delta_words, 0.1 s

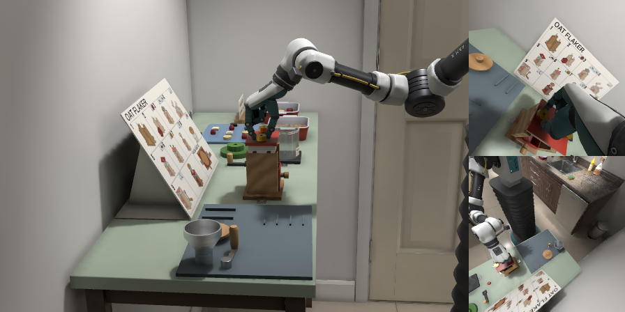R 52 440 1474, 0 100 0, -100 0 8, 8, tips 9 31 123, 15 63 125, 7 45 63, -10 43 56, -22 41 51. Base. Camera 609, -1 32 95, 100 4 0

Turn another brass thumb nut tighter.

R near 2 tipaway 0 open 5t501496500i500504500m500500500r500500500l500500500 B500500500
